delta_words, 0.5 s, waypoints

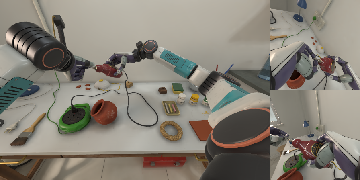R -121 225 498, -60 62 -51, -74 -21 64, 67, tips 15 11 122, 20 94 122, 3 92 123, -13 94 121, -28 99 99. L -181 178 412, 54 46 70, 83 -43 -35, 0, tips 18 -36 104, 19 -57 104, 7 -33 74, -8 -29 67, -18 -30 60. Camera 1202, 0 58 82, 100 0 0

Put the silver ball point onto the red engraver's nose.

R right 1 up 2 tipaway 0 close 15t504548481i500482502m501478498r500494501 L right 2 down 5 away 4 tipaway 1 tipright 1t500498498i501504498m500500499r500500499l501500501
